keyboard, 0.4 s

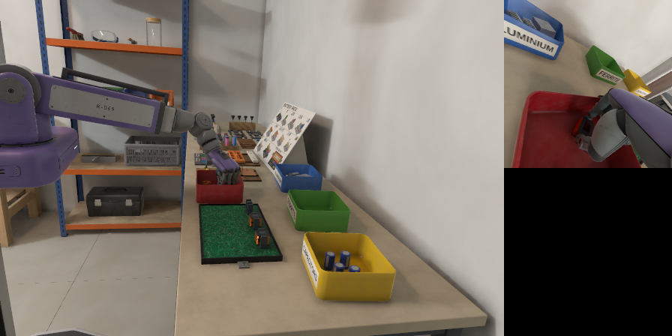R -54 386 1041, 0 100 0, 86 0 -51, 8, tips 15 26 122, 16 66 123, 7 32 70, -8 29 64, -17 31 56. Base. Camera 417, 2 28 96, 100 -6 0

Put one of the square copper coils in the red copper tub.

> r1 z2 thumb -1 -13 4 index -2 14 4
